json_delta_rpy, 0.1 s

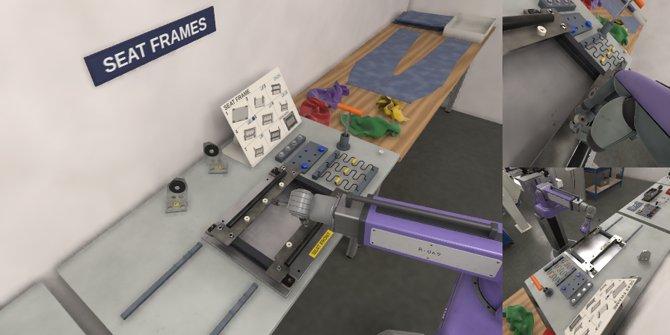R 594 -11 97, 0 0 -100, 16 -99 0, 9, tips 15 34 122, 25 58 122, 6 58 123, -8 29 65, -17 31 57. Base. Camera 271 643 999, 48 -56 -68, -79 -62 -4

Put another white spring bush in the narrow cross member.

{"arm": {"position": {"x": -1.3, "y": -0.6, "z": -5.6}, "grip": 0.00}}
